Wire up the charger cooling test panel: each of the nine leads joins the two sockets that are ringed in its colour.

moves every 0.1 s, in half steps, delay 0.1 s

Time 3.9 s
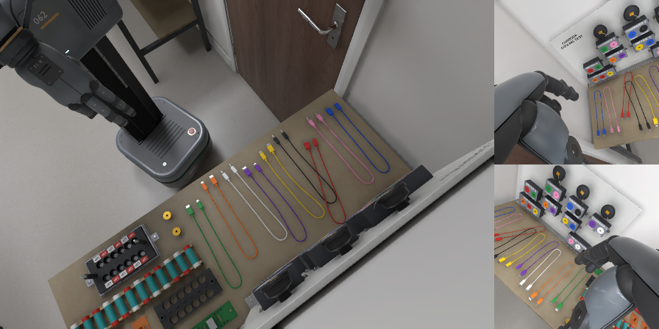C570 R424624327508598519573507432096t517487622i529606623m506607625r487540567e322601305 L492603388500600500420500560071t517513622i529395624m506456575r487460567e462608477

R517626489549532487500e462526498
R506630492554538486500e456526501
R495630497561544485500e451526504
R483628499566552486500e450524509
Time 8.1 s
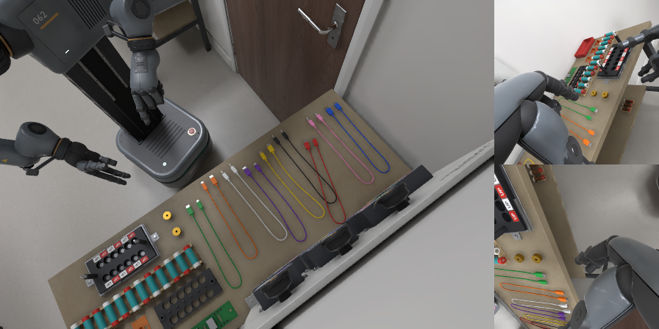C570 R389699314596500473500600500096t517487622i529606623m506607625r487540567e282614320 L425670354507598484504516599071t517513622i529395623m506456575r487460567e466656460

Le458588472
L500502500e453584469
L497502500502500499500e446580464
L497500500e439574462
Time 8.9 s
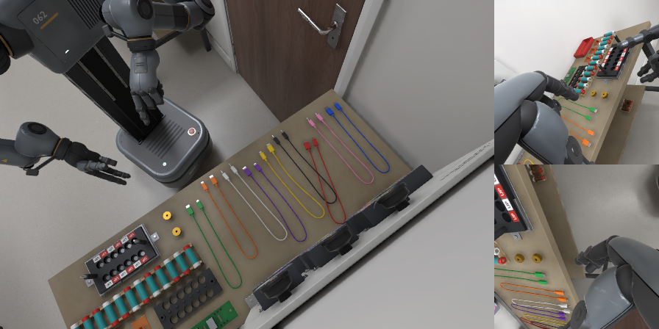C570 R389699314596500473500600500096t517487622i529606623m506607625r487540567e283614320 L425670354507599484503515599071t517513622i529395623m506456575r487460567e443689447

hold
Le485506492
hold
hold
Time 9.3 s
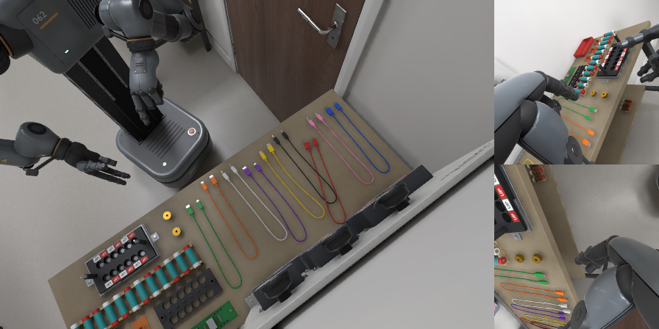C570 R389699314596500473500600500096t517487622i529606623m506607625r487540567e283614320 L425670354507599485503515599071t517513622i529395623m506456575r487460567e433695442

hold
B502500500
B508500500
B519500501
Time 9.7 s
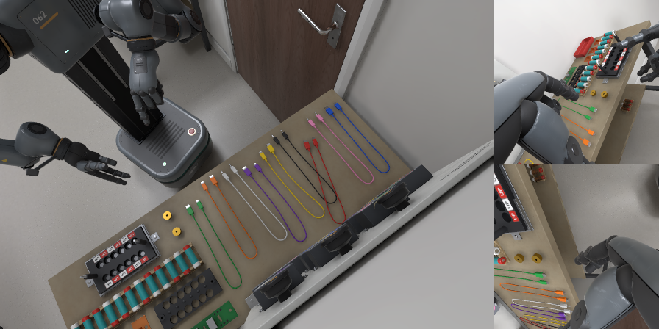C570 R389699314596500473500600500096t517487622i529606623m506607625r487540567e283614320 L425670354507599485503515599071t517513622i529395623m506456575r487460567e433695442

B531500502
B541500503
B550500503
B556500504
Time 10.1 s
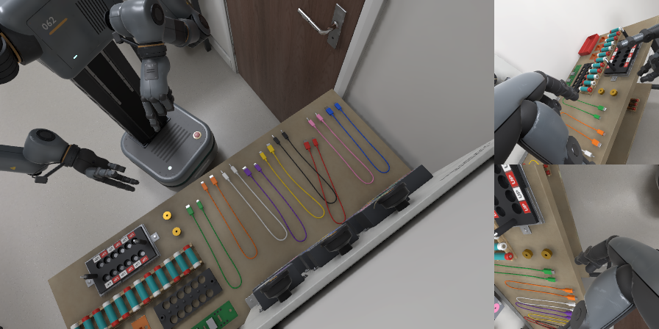C570 R399699307596500473500600500096t517487622i529606623m506607625r487540567e293614313 L435670347508598484503515599071t517513622i529395623m506456575r487460567e443695435

B562500504
L500500500 B565500504
B566500504
B565501504
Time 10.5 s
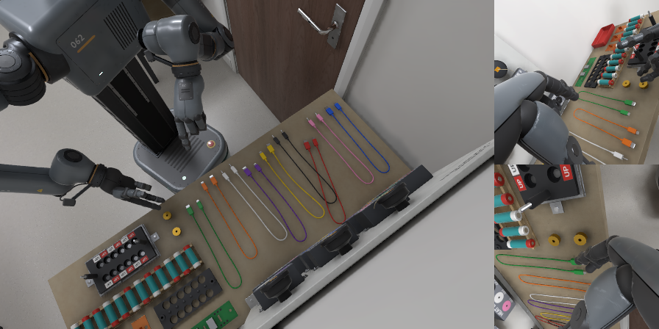C570 R422699292597500474500600500096t517487622i529606623m506607625r487540567e315614297 L457670332508599485502515599071t517513622i529395623m506456575r487460567e464695420

B563501504
B557500502
B549500500
B542500501
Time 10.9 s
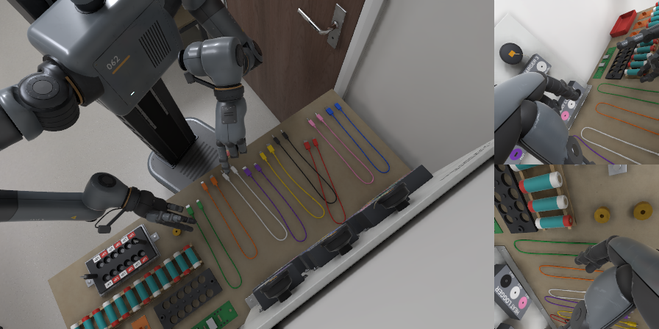C570 R446699277597500475500600500096t517487622i529606623m506607625r487540567e339614280 L481671317507599485501515599071t517513622i529395623m506456575r487460567e486695406

B532500502
B521500502
B509500501
hold
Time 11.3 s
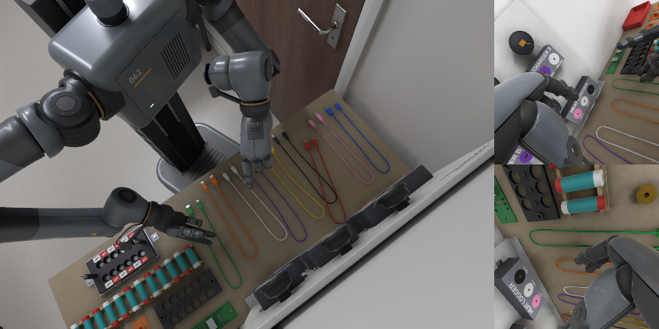C570 R459700269597500476500600500096t517487622i529606623m506607625r487540567e351614272 L493671309507599485500515599071t517513622i529395623m506456575r487460567e498695398

hold
hold
hold
hold
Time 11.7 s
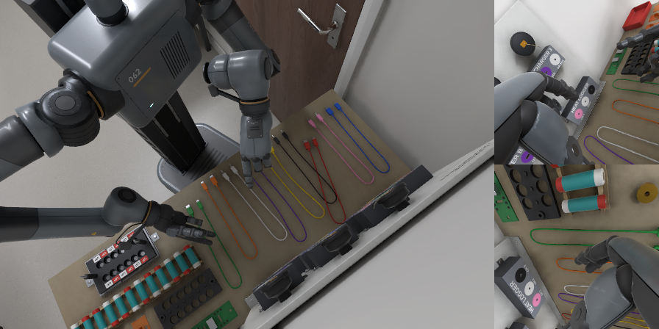C570 R458699269597500476500600500096t517487622i529606623m506607625r487540567e352614272 L492670310508598485500515599071t517513622i529395623m506456575r487460567e498695398

hold
hold
R515502503493496501500t500502501i500499501m500498500 L491510502500506500500t500498500i500504501
R539506505481490502500t500507502i499493501m500493500 L483524501500514497500t500493502i499512502
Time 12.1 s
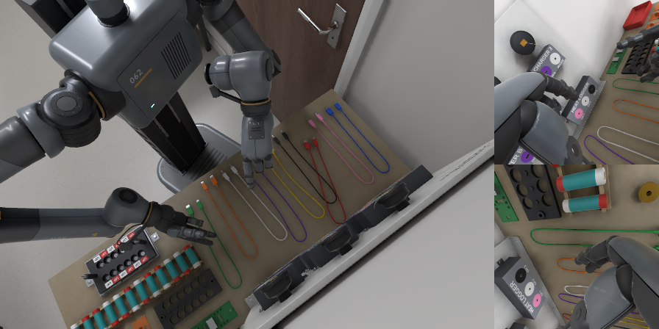C570 R458699269597500476500600500096t517487622i529606623m506607625r487540567e352614272 L493670310508599485500515599071t517513622i529395623m506456575r487460567e498695398

R575512507465480505500t500511502i499489501m500488500 L470544501499526496500t500488502i499516499
R603516510453474505500t500511501i499486501m500488500e611548422 L456560502499538496500t500486501i499513496
R612516513448472505500t500512500i499488500m500488500e619554434 L451566503499542496500i499511489
R606514515451474506500t500510500i499489500m500488500 L448568505501542494500i499512486
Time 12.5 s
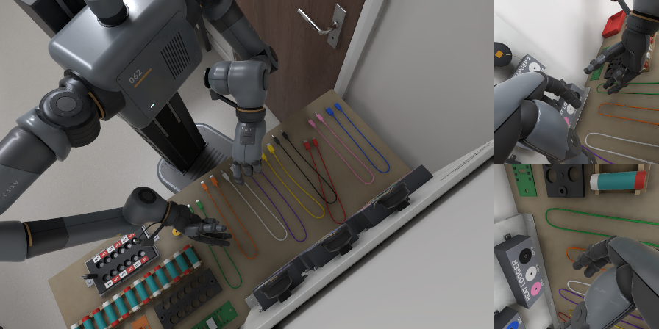C570 R473701271599498490500597476080t517498624i528594625m506596625r487540567e368620258 L486679310508598483519515597052t517502625i527412623m506456575r487460567e496698404

R581508512463480504500t500510500i499489500m500488500 L445570505501544494500t500497495i499511489
R549504507477488503500t500512500i499489500m500488500 L445570505501544494500t500493490i499510495
R522500503t500510500i499489500m500488500 L445570505499544496500t500489485i499508499
R506500501497498500500t500509500i499488500m500488500 L447568504499544496500t500490488
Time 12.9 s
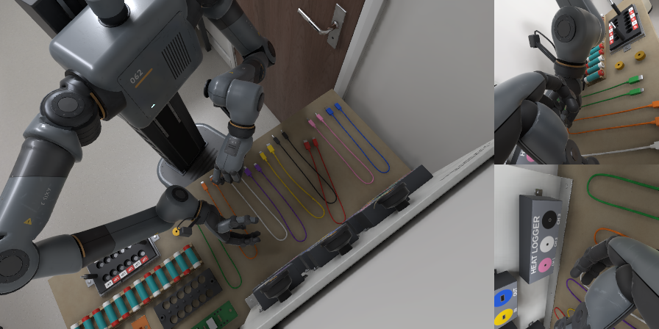C570 R491704274600500505502587450053t517511624i527579625m506581625r487540567e387627252 L475694310507598481550513586035t517493620i526426609m506456575r487460567e494700412

Rt500509500i499494500m500493500 L448570503499544496500t500490493e496500511
Rt500510500i500495500m500495500 L451570503501540494500t500490498
Rt500504499i500495499m500497499r500501499 L458568502499534496500t500494498i499507497m500500499r500500499
Rt501520494i499487497m500488496r500500498 L470564501500524497500t500501500i500501500r500501500
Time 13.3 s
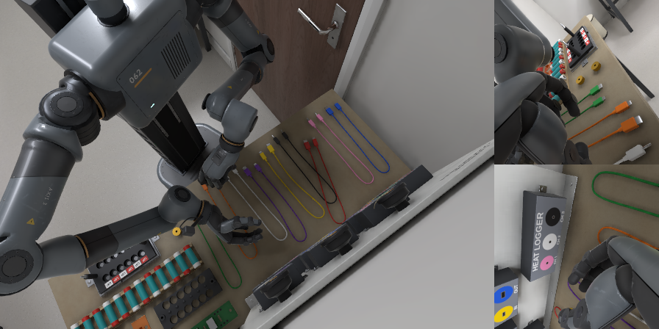C570 R492704274600500506503586449030t517522624i526569625m506570625r487540567e388627251 L463710311505598479575510565019t517480608i526432609m506456575r487460567e494700415

Rt500501500i500499500m500499500r500500499 L484550502500514500500t500499500i500499500r500501500
Rt501515496i500494498m500494498r500500499 L494530502t501491498i500506498m500500499r500500499
Rt499493502i501506501m500505502r500500501 L500514500500500500500t500499500i500498501m500500501r500499500
Lt499500500i500497501m500500501
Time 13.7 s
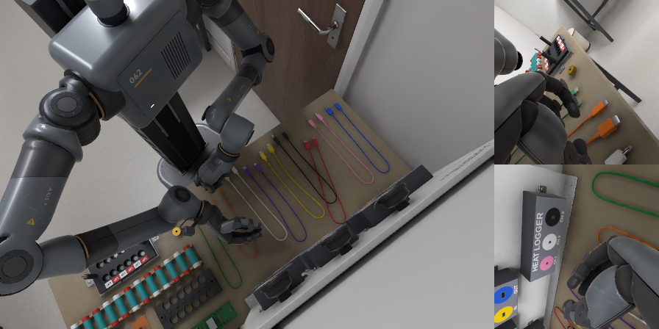C570 R492704274600500506503586449014t517532622i525562624m506564623r487540566e388627251 L459720311503598478583510555013t518475607i526435608m506456574r487460566e494700416

Lt499503501r500500501
L500498500
hold
hold
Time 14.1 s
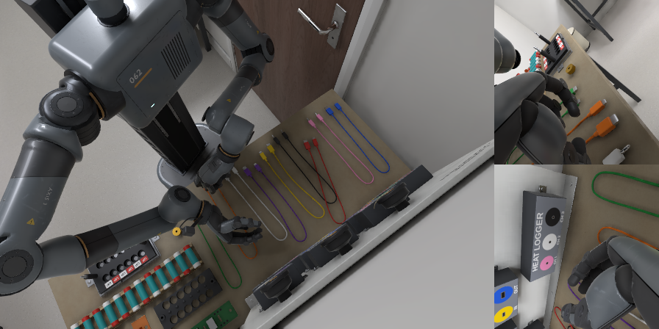C570 R492704274600500506503586449023t516527623i525567624m506567624r487540567e388627251 L459721311503598479582509556015t517476608i526432609m506456575r487460567e494700416

L495504507500496500500
L490510513500494500500
R500498500 L485518522500490500500
L480522529500486500500
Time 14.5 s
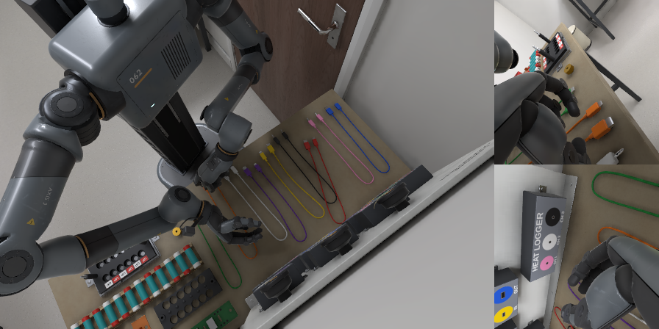C570 R492704274600500506503586449024t516527623i525567624m506567624r487540567e388627251 L458722313504598479581509558015t517476608i526432609m506456575r487460567e493700418

L478522527500486500500
L482524522500488500500
L488524514500492500500
L497522505e483504514
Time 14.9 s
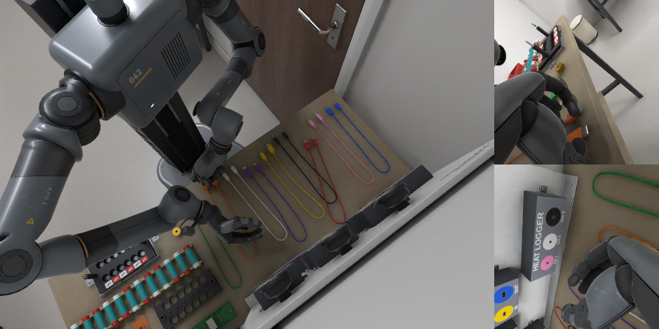C570 R492703274600500506503586449024t516527623i525567624m506567624r487540567e388627251 L454728318506598479574509566015t517476608i526432609m506456575r487460567e487702426

L502518499
L503512495
L507506489
L510502484
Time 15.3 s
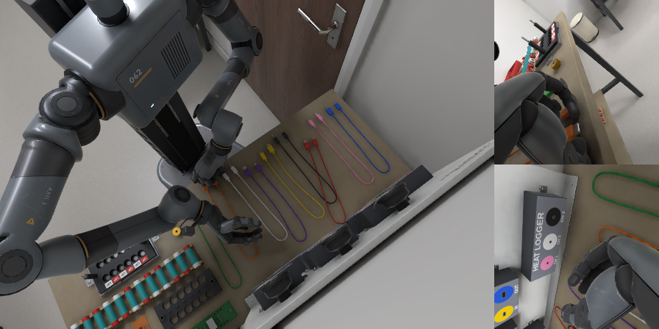C570 R492703274600500506503586449024t516527623i525567624m506567624r487540567e388627251 L454731318506598479574510567015t517475607i526432609m506456575r487460567e485703428

L510502484
L508502488t500500501
L505502493
R500500500
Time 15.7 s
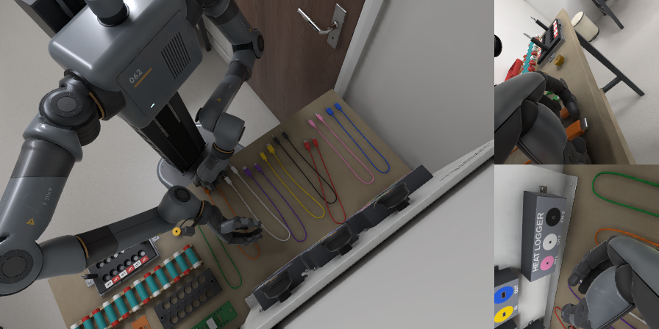C570 R492703274600500506503586449024t516527623i525567624m506567624r487540567e388627251 L456731315506598479574509567015t517475607i526432609m506456575r487460567e486703425

Lt500501501
hold
Lt500498501i500503500
Lt500496500i500505500
Li500505500
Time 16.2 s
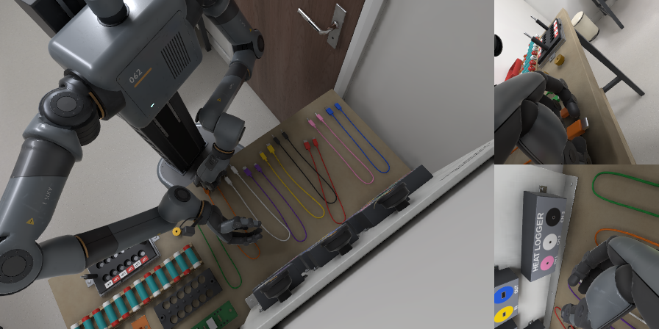C570 R492703274600500506503586449024t516527623i525567624m506567624r487540567e388627251 L456730315507598479574509567013t518474608i526433609m506456575r487460567e486703425

Lt500497500i500505500
Lt500498500i500505500
Lt500498500i500505500
Lt500498500i500505500
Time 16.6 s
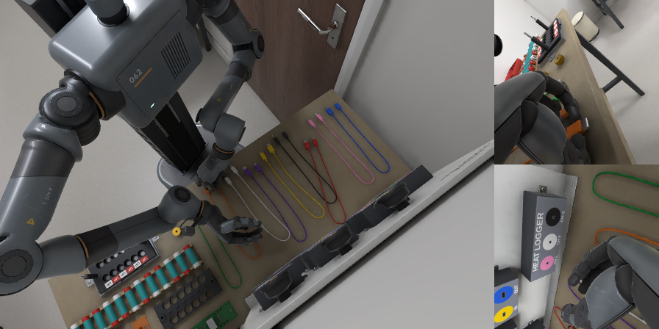C570 R492703274600500506503586449024t516527623i525567624m506567624r487540567e388627251 L456731315506598479574509566006t517471607i525440609m506456575r487460567e486703425

Lt500499500i500501500
Lt501498499i500503498m500500499r500500499
Lt501494498i500506496m500500497r500500497
Lt501491496i499509494
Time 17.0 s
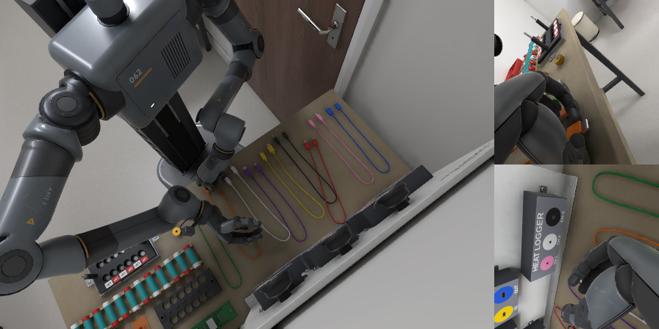C570 R492703274600500506503586449024t516527623i525567624m506567624r487540567e388627251 L456731315506598479574509566005t517470607i525442609m506456575r487460566e486703425

Lm500500497r500500497
Lt501490496i499510495m500500497r500500497
Lm500500497r500500497
Lm500500497r500500497
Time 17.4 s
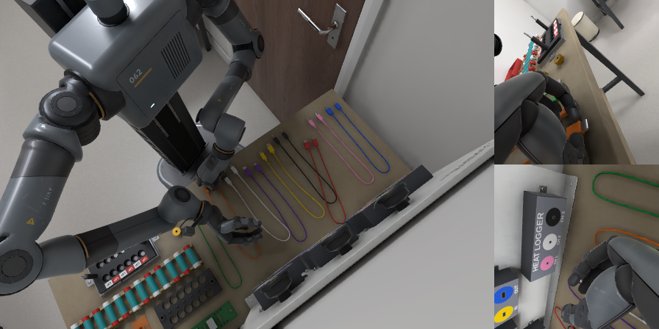C570 R492703274600500506503586449024t516527623i525567624m506567624r487540567e388627251 L456731315506598479574509566004t517469607i525442608m506456570r487460562e486703425

Lm500500497r500500497
L500500500
L500492500m500500497r500499498
L500482500
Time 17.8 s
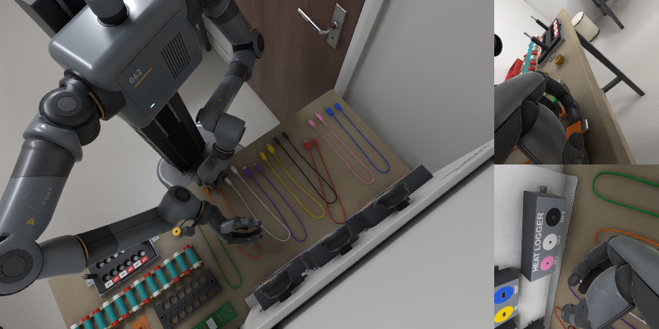C570 R492703274600500506503586449024t516527623i525567624m506567624r487540567e388627251 L456731315506598479574509567004t517469607i525442609m506456567r487460559e486703425

L502466499t502490496m500500497r500499498
L507454499502496503500
L530446499504488512500
L557446495510478523500m500499499r500499499
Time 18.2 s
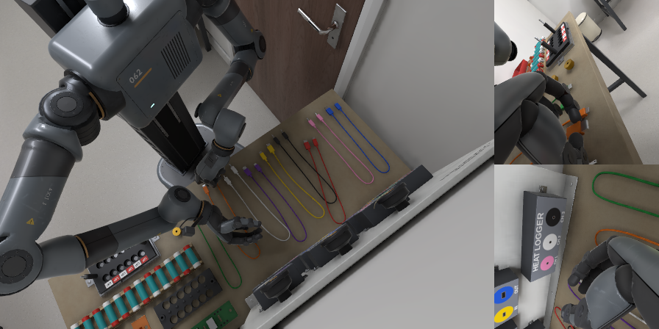C570 R492703274600500506503586449024t516527623i525567624m506567624r487540567e388627251 L457723315505598480572510568004t516469607i525443609m506456564r487459557e487702423

L587452494515466534500e505500491
R502500503 L607460494519456543500
R510498513494502499500 L616462495520454548500
R522498528492504499500 L616462495519454546500
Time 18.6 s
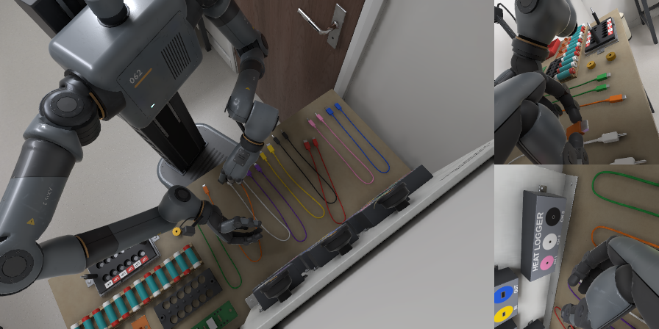C570 R492703275600500506503586449024t516527623i525567624m506567624r487540567e388627251 L476713314481598490547518587004t516469607i525443609m506455563r486458556e489702421

R539498549488508497500 L613464494519454543500
R555496566482510497500 L613464494519454543500
R564494577478510497500e631556513 L614464496520454545500
R566494580476510496500e636556530 L616466498520454545500
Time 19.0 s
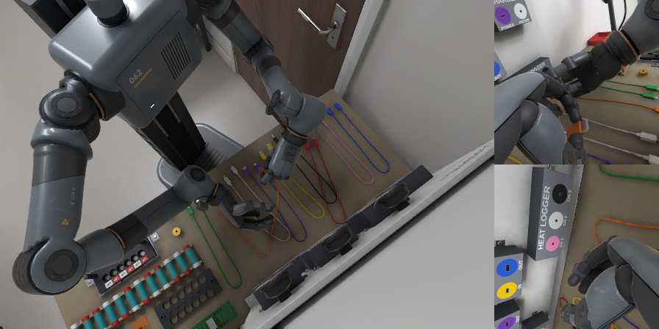C570 R502702286600498500502579439024t516527623i525567624m506567624r487540567e403634250 L500704313451587492509514599004t516469607i525443609m506455563r486458556e493700417

R567494585476512496500 L616466498519454546500
R566494586476512496500 L612466500519452546500e528482470
R566494586476512496500 L607468502521450542500
R564494584476512496500 L596474505523448538500
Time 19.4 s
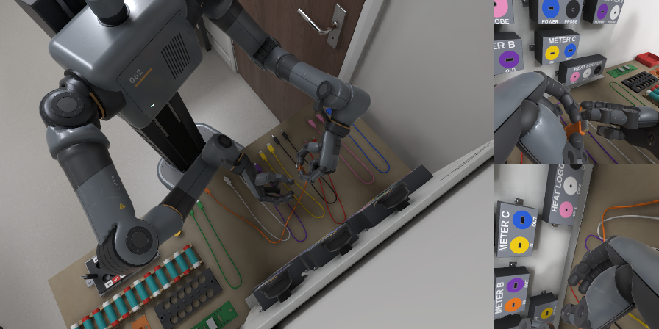C570 R516701304600494492498567426024t516527623i525567624m506567624r487540567e431647259 L524696312428567482472495596004t516469607i525443609m506455563r486458556e500696411

R566492586476510496500 L577486513526442530500
R567492585476510496500 L556500522529436523500
R565492581476510496500 L541508529532434518500
R559494578479510496500 L534510529535432515500
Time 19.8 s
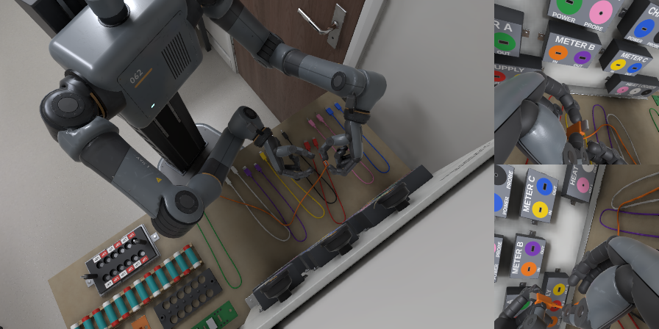C570 R531700322598489485493553415024t516527623i525567624m506567624r487540567e451657278 L540694315427556461438468571004t516469607i525443609m506455563r486458556e502695412

R546496561485506497500 L531510529534432514500
R528498539489504499500 L531510526534432514500
R512498516 L531512526535430515500
R504500505 L530510525535432515500
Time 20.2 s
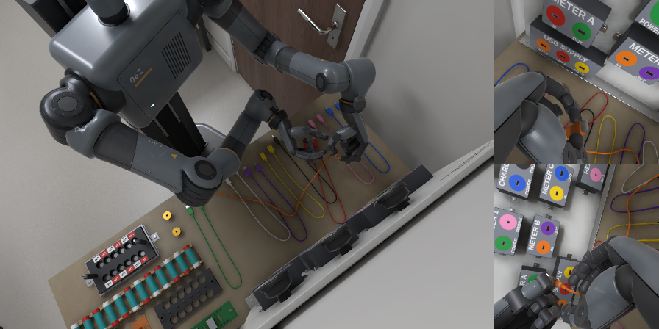C570 R539698333597485481489543410024t516527623i525567624m506567624r487540567e460662295 L548696321445561443418447522004t516469607i525443609m506455563r486458556e500696415

L530508522535434515500
L529510520534440514500
L521506517525454509500
L512504508515472506500
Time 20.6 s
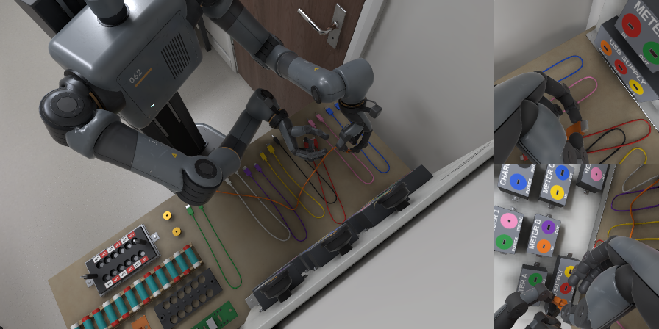C570 R539699333597485482489543410024t516527623i525567624m506567624r487540567e461662296 L555698326467570437427439471004t516469607i525443609m506455563r486458556e502695411

L505502503508488504500
hold
hold
R509500495499502498500
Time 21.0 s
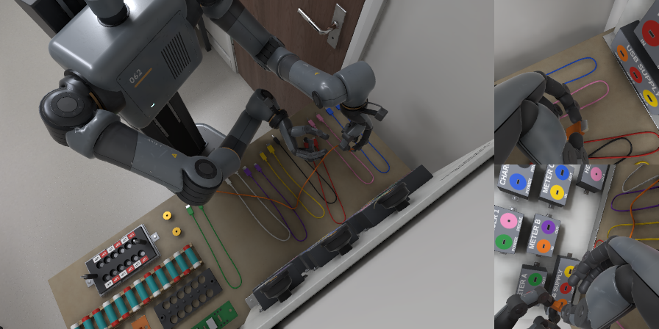C570 R539699333597485482490543410024t516527623i525567624m506567624r487540567e460662296 L556699327470573438431439461004t516469607i525443609m506455563r486458556e503694408

R524500491499504496500 Lt503490496
R540502489498504494500
R550502486498506494500
R550502486
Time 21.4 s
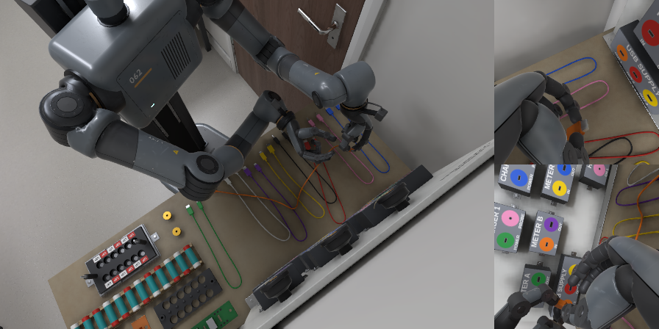C570 R546699331596482479488542410024t516527623i525567624m506567624r487540567e461662299 L556699327470573438431439461004t517469607i525443609m506455563r486458556e503694408

R541500490499502498500
R526500494
R513500497
R506500501
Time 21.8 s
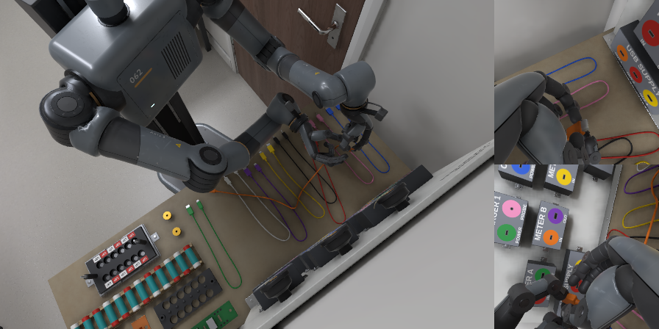C570 R553699329595480477487542410023t516527623i525567624m506567624r487540567e463662304 L556699327470573438431439461004t517469607i525443609m506455563r486458556e503694408

hold
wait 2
Rt500504500i500496500m500495500
hold
Ri500496500m500495500
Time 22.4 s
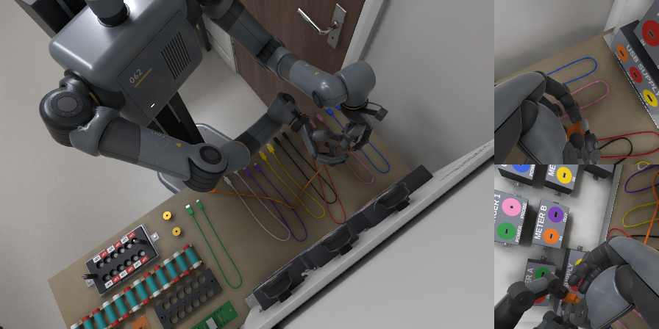C570 R554699329595480478487542410021t517528623i525566624m506566625r487540567e463662304 L556699327470573438431439461004t517469607i525443609m506455563r486458556e503694408

Rt500503500i500496500m500495500
Ri500496500m500495500
R500500500t500503500i500496500m500495500
Rt500498500i500496500m500495500
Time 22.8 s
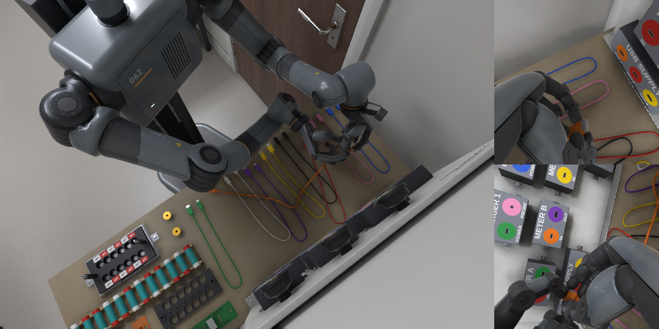C570 R554699329595481478487542410011t517532623i525561624m506559625r487540567e463662304 L556699327470573438431439461004t517469607i525443609m506455563r486458556e503694408

Ri500496500m500495500
Ri500499500m500495500
Ri500501500m500494500
Rt501508499i500496499m500496498r500500499
